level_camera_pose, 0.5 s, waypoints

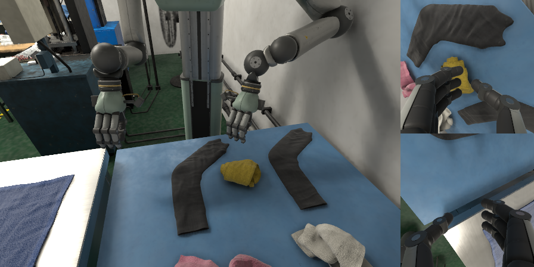R -263 397 479, -2 93 -37, -6 -37 -93, 50, tips 0 -35 145, 23 32 146, 0 33 147, -23 33 146. L 124 436 537, -19 91 -36, 58 40 71, 16, tips 0 16 143, 23 -16 146, 0 -18 145, -23 -16 145. Base. Camera 1378, -1 62 78, 100 2 0
R434599370498593463494463407050t500500500i500500500m500500500r500500500 L531609384481591464558540571016t500500500i500500500m500500500r500500500 B500500500

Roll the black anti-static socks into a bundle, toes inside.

Rt500499500i500501500 L531609384481591464558540571022t500505502i500497501m500499501r500497501
